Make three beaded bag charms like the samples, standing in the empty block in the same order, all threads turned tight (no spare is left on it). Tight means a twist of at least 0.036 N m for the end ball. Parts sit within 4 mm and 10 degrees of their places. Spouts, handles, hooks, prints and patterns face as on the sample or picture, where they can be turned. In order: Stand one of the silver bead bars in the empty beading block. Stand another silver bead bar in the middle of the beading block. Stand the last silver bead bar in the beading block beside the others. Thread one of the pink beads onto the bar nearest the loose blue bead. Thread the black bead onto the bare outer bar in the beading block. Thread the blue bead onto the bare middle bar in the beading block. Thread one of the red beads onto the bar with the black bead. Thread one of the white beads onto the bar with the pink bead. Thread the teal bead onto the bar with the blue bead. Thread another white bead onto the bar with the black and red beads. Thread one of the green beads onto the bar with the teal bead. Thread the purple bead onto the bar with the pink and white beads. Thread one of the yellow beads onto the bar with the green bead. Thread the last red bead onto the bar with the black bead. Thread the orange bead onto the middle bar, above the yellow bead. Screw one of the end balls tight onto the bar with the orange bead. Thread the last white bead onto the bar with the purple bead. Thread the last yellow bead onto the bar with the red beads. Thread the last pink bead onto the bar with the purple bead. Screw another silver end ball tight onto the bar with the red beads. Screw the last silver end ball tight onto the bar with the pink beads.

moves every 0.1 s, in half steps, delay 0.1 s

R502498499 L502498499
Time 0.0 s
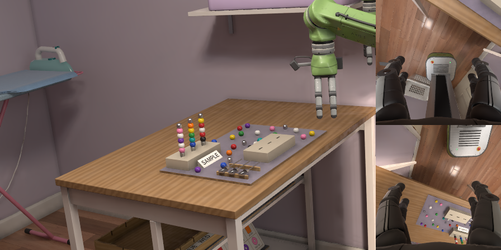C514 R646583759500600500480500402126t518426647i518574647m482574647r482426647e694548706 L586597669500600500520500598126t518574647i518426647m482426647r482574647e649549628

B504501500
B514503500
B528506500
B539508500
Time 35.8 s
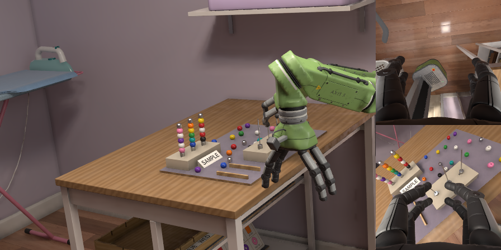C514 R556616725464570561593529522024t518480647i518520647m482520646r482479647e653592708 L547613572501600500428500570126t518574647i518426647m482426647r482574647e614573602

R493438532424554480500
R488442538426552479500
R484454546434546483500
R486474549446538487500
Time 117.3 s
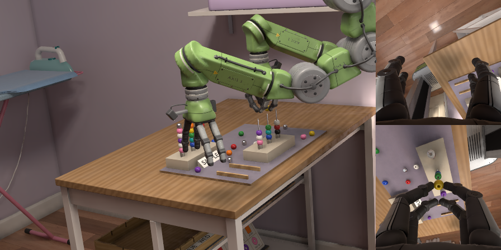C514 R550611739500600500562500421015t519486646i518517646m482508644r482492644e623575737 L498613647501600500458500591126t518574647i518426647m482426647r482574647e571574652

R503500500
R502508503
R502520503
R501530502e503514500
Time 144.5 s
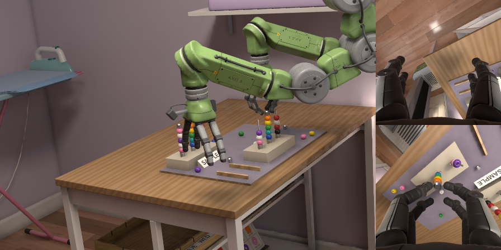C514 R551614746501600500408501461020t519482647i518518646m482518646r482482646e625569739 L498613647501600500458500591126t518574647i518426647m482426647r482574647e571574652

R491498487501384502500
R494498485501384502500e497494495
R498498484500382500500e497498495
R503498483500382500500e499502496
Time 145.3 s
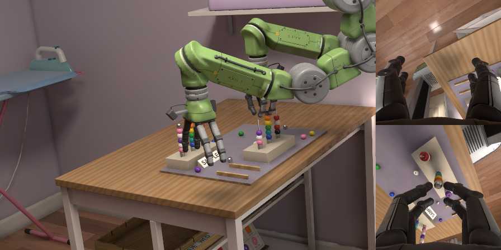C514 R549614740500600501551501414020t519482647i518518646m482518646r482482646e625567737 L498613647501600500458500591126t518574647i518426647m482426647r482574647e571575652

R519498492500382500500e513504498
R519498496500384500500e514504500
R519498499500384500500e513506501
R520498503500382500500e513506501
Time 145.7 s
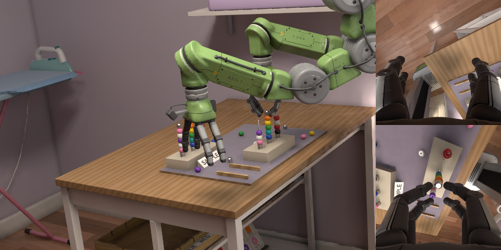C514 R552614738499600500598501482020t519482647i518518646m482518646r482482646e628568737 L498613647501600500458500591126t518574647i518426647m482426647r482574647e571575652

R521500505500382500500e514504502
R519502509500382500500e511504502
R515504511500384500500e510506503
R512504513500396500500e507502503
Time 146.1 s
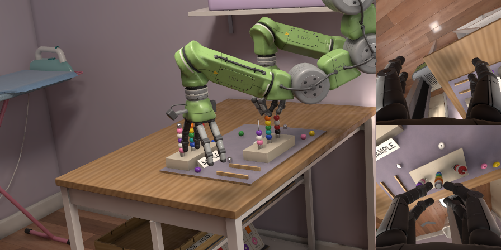C514 R555614738499600500585501553020t519482647i518518646m482518646r482482646e631569737 L498613647501600500458500591126t518574647i518426647m482426647r482574647e571575652

R509504513500414500500t500503500i500498500m500497500r500502500e502504503
R506502508500450500500t500502500r500501500e498504501
R504502502500482500500t500505498i500493498m500493498r500507498e497504500
Rt500502500i500497500m500498500r500503500
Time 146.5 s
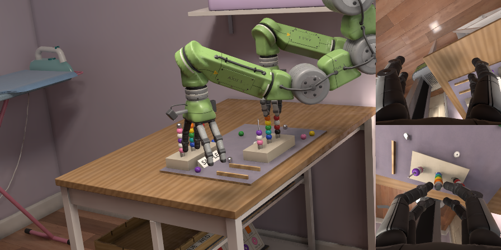C514 R557615741500600499530501596017t519484647i518517646m482517647r482483646e633570738 L498613647501600500458500591126t518574647i518426647m482426647r482574647e571575652

Rt500503499i500497499m500496499r500503499
Rt500506498i500493497m500493497r500506498
Ri500492497
Rt500507498i500491497m500494498r500506498
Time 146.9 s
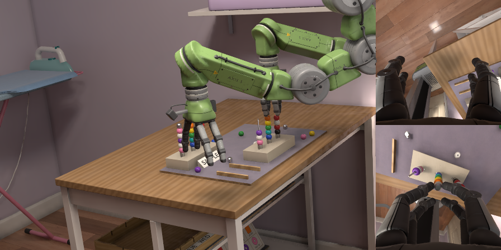C514 R557615741500600500528501596012t519486646i518515646m482512645r482488645e633570738 L498613647501600500458500591126t518574647i518426647m482426647r482574647e571575652

Rt500506498
Rt500506498
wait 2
R500498497500534500500
R499498491500568500500
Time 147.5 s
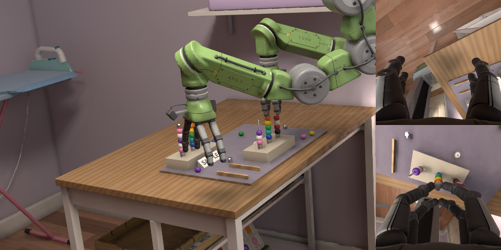C514 R557615741500600500529501596011t519487646i518514646m482507643r482492643e633570738 L498613647501600500458500591126t518574647i518426647m482426647r482574647e571575652

R493500487500594500500
R491498487500608500500
R489498491500616500500
R487500495501618502500e482504498
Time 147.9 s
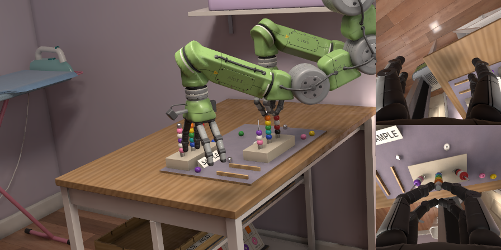C514 R556615738500600500579500561011t519487646i518514646m482507643r482492643e630574737 L498613647501600500458500591126t518574647i518426647m482426647r482574647e571575652

R485500496501618502500e482496498
R486498498500616500500e482496498
R486500505500618500500e481500501
R487500509500618500500e482502503 Le498498501
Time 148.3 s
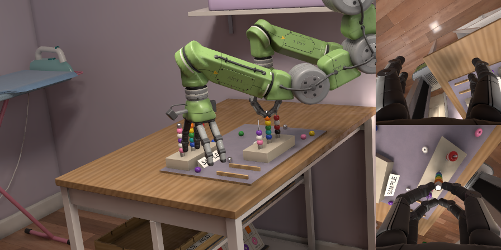C514 R552615737500600501598500481011t519487646i518514646m482507643r482492643e626574737 L498613647501600500458500591126t518574647i518426647m482426647r482574647e571575652

R488500511500616500500e485502503
R490498514501616502500e488500504
R494498516501618502500e491496504
R498498518500618500500e493500505 Le500498500
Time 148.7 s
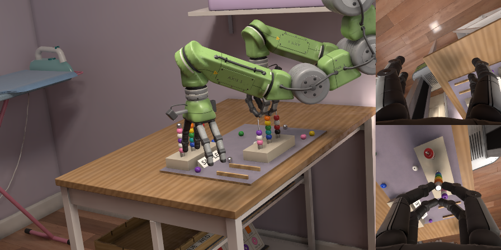C514 R549615740500600501551501414011t519487646i518514646m482507643r482492643e623574737 L498613647501600500458500591126t518574647i518426647m482426647r482574647e571575652

R503500518498618501500e496498505
R504500516501618502500e502498503
R509498516501618502500e503498505
R512498516500616500500e506500505
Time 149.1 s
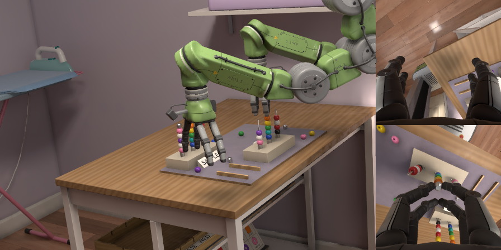C514 R549615743501600500478501402011t519487646i518514646m482507643r482492643e623574738 L498613647501600500458500591126t518574647i518426647m482426647r482574647e571574652

R515500514500616500500e510500503
R517500510500616500500e512502503
R519498506500618500500e516504501
R520498503501618502500e516502501
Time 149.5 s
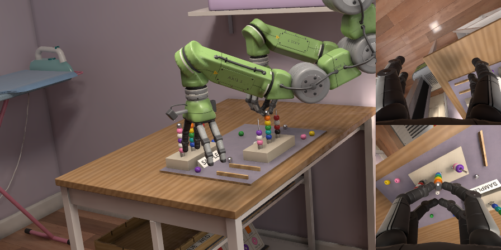C514 R551615746501600500408501461011t519487646i518514646m482507643r482492643e625574739 L498613647501600500458500591126t518574647i518426647m482426647r482574647e571574652

R520500500501618502500e517502500
R519500496500614500500e514506500
R517500493500604500500
R513498493500586500500t500504499i500493498r500501500
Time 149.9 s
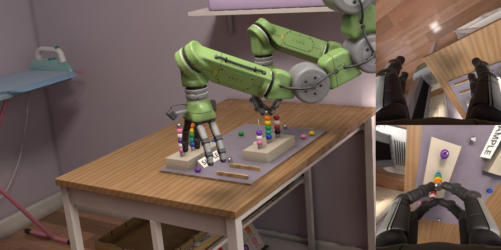C514 R555615746501600500410501543011t519487646i518514646m482507643r482492643e628575739 L498613647501600500458500591126t518574647i518426647m482426647r482574647e571574652

R507498495500550500500t500501500i500498500
R504500499500518500500t500499500i500501500m500501500r500499500
Ri500501500m500502500
Rt500498500i500502500m500503500r500498500
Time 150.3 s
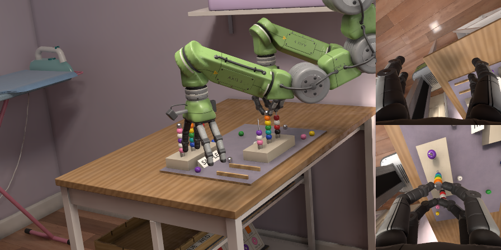C514 R556615745501600500435501576013t518486647i518515646m482507643r482492644e629577739 L498613647501600500458500591126t518574647i518426647m482426647r482574647e571574652

Rt500498500i500502500m500503500r500497500
hold
Rt500499500m500505501r500496501
Rt500499500i500501500m500506502r500495502
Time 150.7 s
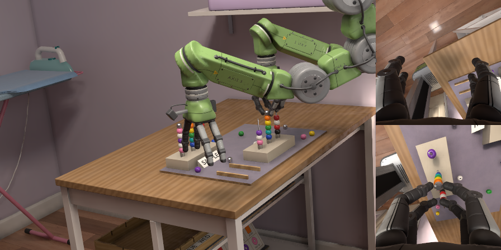C514 R557615745501600500435501576017t518483646i518517646m482510643r482489644e629577739 L498613647501600500458500591126t518574647i518426647m482426647r482574647e571574652

Rt500499500m500507502r500494502
Rt500499500m500505502r500495502
Rt500499500
Ri500501500m500502501r500498501
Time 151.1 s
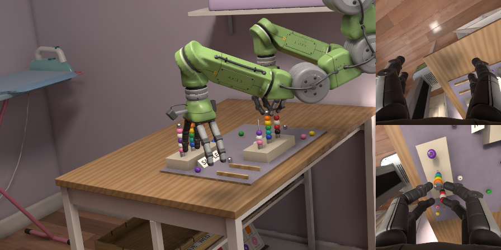C514 R557615745501600500435501576019t518482646i518518646m482516646r482484646e629577739 L498613647501600500458500591126t518574647i518426647m482426647r482574647e571574652

R501498502500496500500
R498496504500468500500
R495494506498436501500
R490494507498408501500
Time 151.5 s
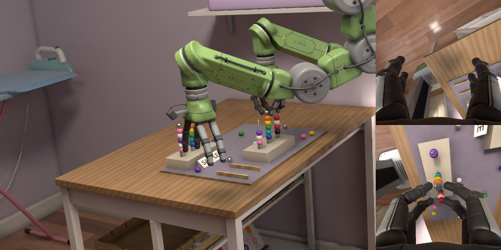C514 R556615745501600500424501565020t518482646i518519646m482518646r482482646e629577739 L498613647501600500458500591126t518574647i518426647m482426647r482574647e571574652

R487494507501392502500
R485494503501386502500e491470501 Le500502500
R486496500501386502500
R485498496500386500500
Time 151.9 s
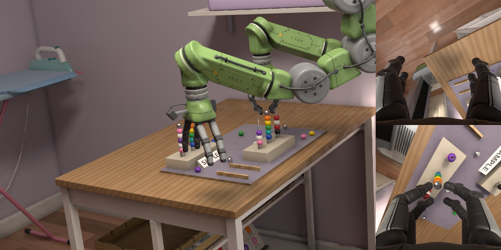C514 R553614746500600500400500493021t518482646i518519646m482518646r482482646e627572739 L498613647501600500458500591126t518574647i518426647m482426647r482574647e571574652

R487500492500386500500
R487498489500384500500
R491498487501384502500
R495498486501386502500e498498497
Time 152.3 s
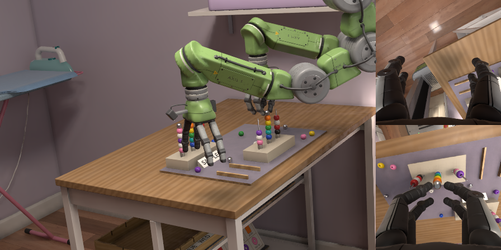C514 R549614745500600501439501421021t518482646i518519646m482518646r482482646e625567739 L498613647501600500458500591126t518574647i518426647m482426647r482574647e571574652

R500500483500386500500e498504497
R502498482500384500500e499504496
R503498483500384500500e502504496
R508498484500386500500e508502497
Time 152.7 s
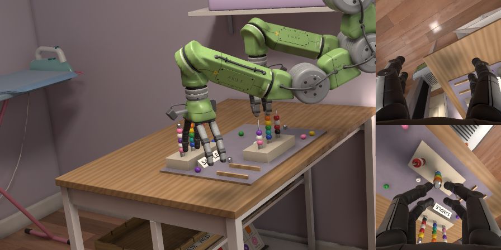C514 R549614741499600501518501402021t518482646i518519646m482518646r482482646e625567738 L498613647501600500458500591126t518574647i518426647m482426647r482574647e571575652

R512498486500386500500e510504497
R516498488500384500500e512506496
R517500490500384500500e513506498
R518500494500384500500e514502500
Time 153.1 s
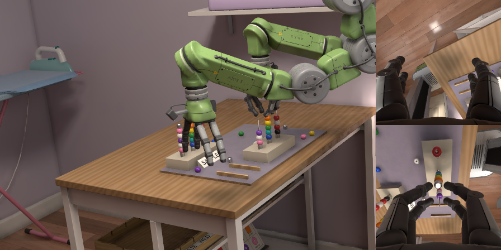C514 R551614738499600500585501447021t518482646i518519646m482518646r482482646e626568737 L498613647501600500458500591126t518574647i518426647m482426647r482574647e571575652

R519498496500386500500e514504500
R520498500500386500500e516506501
R521500505500384500500e514506502
R519502509500384500500e512504503
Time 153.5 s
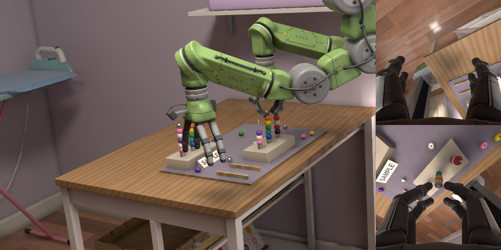C514 R554614737499600499599501517021t518482646i518519646m482518646r482482646e630569737 L498613647501600500458500591126t518574647i518426647m482426647r482574647e571575652

R515504511500386500500e510506503
R512504513500398500500e507504503
R511506512500416500500t500502500i500498500m500498500r500503500e507502503
R506502505500450500500e503500500
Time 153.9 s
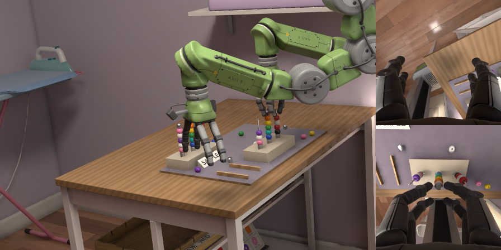C514 R557615740500600499550501587020t518482646i518519646m482518646r482482647e632570737 L498613647501600500458500591126t518574647i518426647m482426647r482574647e571575652

R504502502t500505499i500493498m500493498r500507498e500502500
Rt500503500i500497500m500497500r500502500
Rt500502499i500497499m500496499r500504499
Rt500505498i500493498m500494498r500507498
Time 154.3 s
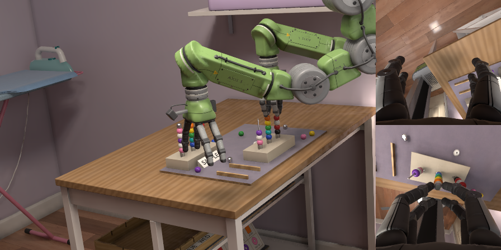C514 R557615740500600499537501593013t518485646i518515646m482514646r482487646e632570738 L498613647501600500458500591126t518574647i518426647m482426647r482574647e571575652

Ri500491497m500493497r500508497
Rt500506498m500493497r500507497
Rm500496499
hold
Rt500506498i500492497
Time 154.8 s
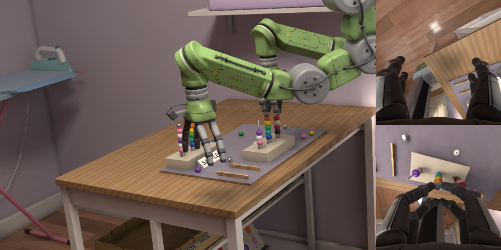C514 R557615740500600499537501593011t518486646i518514646m482507644r482494643e632570738 L498613647501600500458500591126t518574647i518426647m482426647r482574647e571575652

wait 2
R499498496500532500500
R497498492500566500500
R493498487501592502500
R489498488501606502500
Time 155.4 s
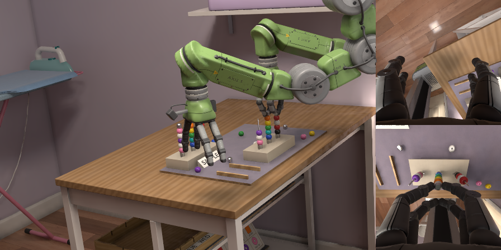C514 R557615739500600499563501577011t518486646i518514646m482507644r482494643e632571737 L498613647501600500458500591126t518574647i518426647m482426647r482574647e571575652

R487498489498612501500
R485498493498612501500e480510500
R485500496500612500500e482502498
R486500500500614500500
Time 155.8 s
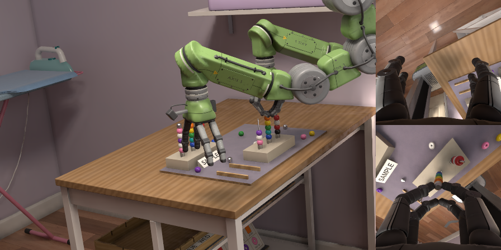C514 R553615737499600500600501508011t518486646i518514646m482507644r482494643e628575737 L498613647501600500458500591126t518574647i518426647m482426647r482574647e571575652

R486498505498614501500e481502501
R484498509498614501500e482498503
R488498511500614500500e484498502
R490500514500614500500e485502503
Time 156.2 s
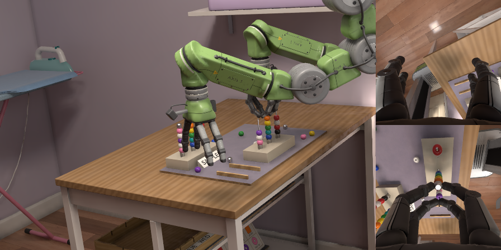C514 R549615738499600500573501432011t518486646i518514646m482507644r482494643e625575737 L498613647501600500458500591126t518574647i518426647m482426647r482574647e571575652

R493498517500614500500e489502505 Le498498501
R497498520500614500500e492498506
R501500519500614500500e496496505
R506500518500612500500e501498504
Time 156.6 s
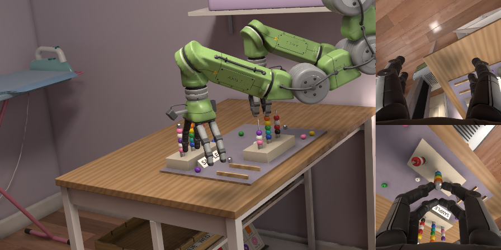C514 R548615741499600501509501400011t518486646i518514646m482507644r482494643e622575738 L498613647501600500458500591126t518574647i518426647m482426647r482574647e571575652

R510498517500612500500e503500505
R512498516500614500500e506498505
R512500513501614502500e510500503
R515500511501614502500e512500503
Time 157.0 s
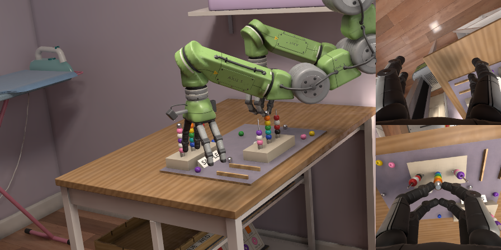C514 R549615745500600501426501433011t518486646i518514646m482507644r482494643e623575739 L498613647501600500458500591126t518574647i518426647m482426647r482574647e571575652

R520500508498612501500e514500502
R521500505498612501500e516500501
R521500502500614500500e517500500
R520500498500612500500e514504500
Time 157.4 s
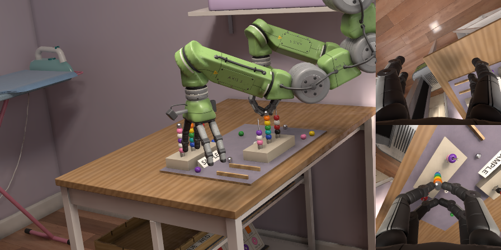C514 R553615747500600501400500508011t518487646i518514646m482507644r482494643e626575739 L498613647501600500458500591126t518574647i518426647m482426647r482574647e571574652

R518500494500600500500e512510499
R514500495500582500500t500504499i500494498r500502500
R509498496500548500500t500501500i500498500m500499500r500501500
Rt500499500i500501500m500501500r500499500
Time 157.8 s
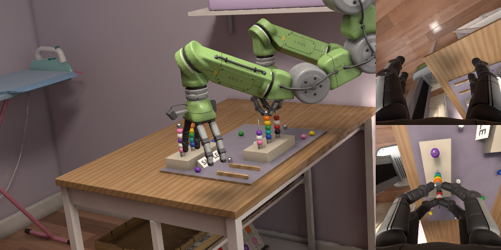C514 R556615746501600500427500568011t518486646i518514646m482507644r482493644e628577739 L498613647501600500458500591126t518574647i518426647m482426647r482574647e571575652

R503500500500502500500t500499500i500501500m500502500
Rt500498500i500502500m500502500r500498500
Rt500498500i500502500m500503500r500497500
hold
Rm500505501r500495501
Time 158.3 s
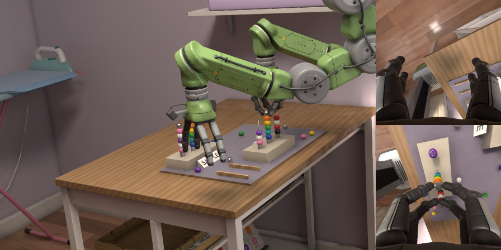C514 R556615745501600500429500570016t518484646i518516646m482509644r482491644e629577739 L498613647501600500458500591126t518574647i518426647m482426647r482574647e571574652

Rt500499500i500501500m500506502r500494502
Rm500506502r500493502
Rt500499500i500501500
Rm500503501r500496501
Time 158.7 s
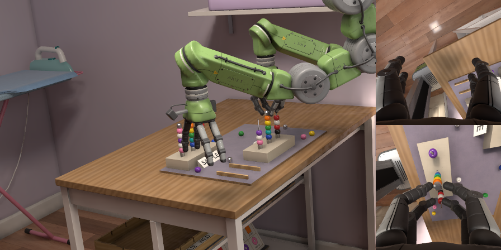C514 R556615745501600500429500570018t518483646i518517646m482514645r482487645e629577739 L498613647501600500458500591126t518574647i518426647m482426647r482574647e571574652

hold
R503500500500496500500
R500498503500468500500
R495496503498436501500
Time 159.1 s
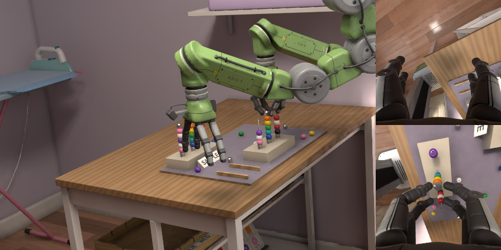C514 R556616745501600500426500567019t518482646i518518646m482518646r482482646e629577739 L498613647501600500458500591126t518574647i518426647m482426647r482574647e571574652

R491492504498410501500
R486492505500396500500
R485494503500390500500
R484496499500388500500e493472500 Le500502500
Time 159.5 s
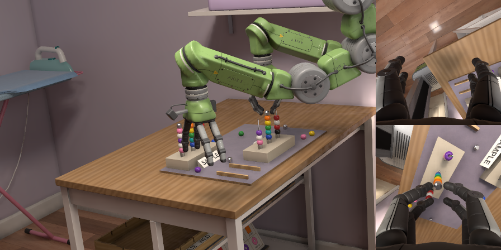C514 R553614746501600500400501507020t518482646i518518646m482518646r482482646e627574739 L498613647501600500458500591126t518574647i518426647m482426647r482574647e571574652

R487498495501388502500
R487500492500388503500
R490500490498388501500
R493498487500386500500
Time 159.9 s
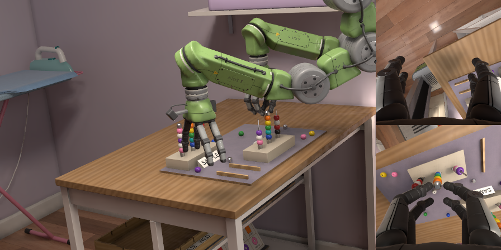C514 R550615745500600500427500432020t518482646i518518646m482518646r482482646e625569739 L498613647501600500458500591126t518574647i518426647m482426647r482574647e571575652

R497498485500388500500
R498498484500388500500e498500497
R500498483500388503500e499508496
R506500484498386501500e502508496
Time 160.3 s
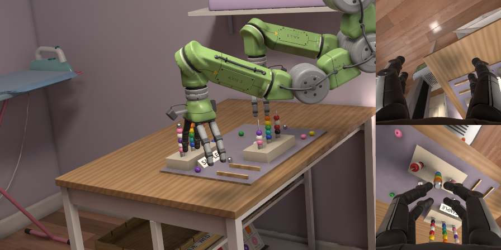C514 R549614742500600500500500400020t518482646i518518646m482518646r482482646e624566738 L498613647501600500458500591126t518574647i518426647m482426647r482574647e571575652

R508498484500388500500e505502497
R512498486500388500500e508502497
R513498488501388502500e510504497
R516498491500388500500e512504499
